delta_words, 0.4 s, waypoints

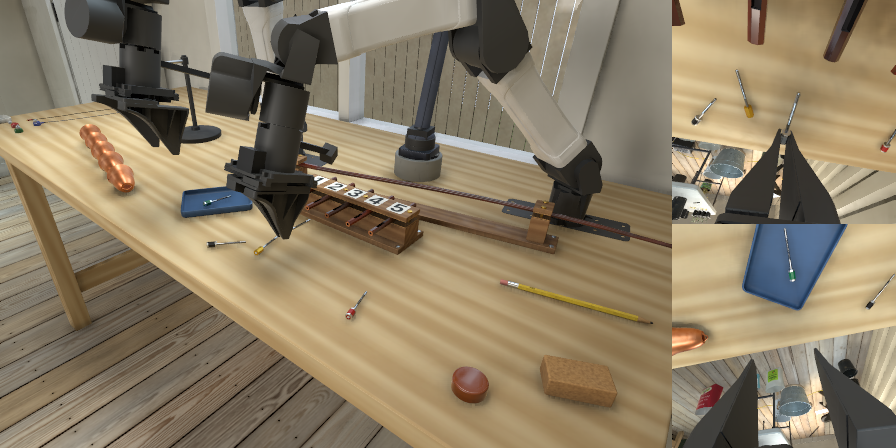R -286 225 686, -15 97 -19, 76 -1 -65, 60. L -74 302 529, -21 95 -25, 76 0 -65, 7. Camera 1152, 0 48 88, 100 0 0

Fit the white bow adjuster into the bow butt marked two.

R right 0 L left 18 down 2 away 26 tipaway 0 close 7
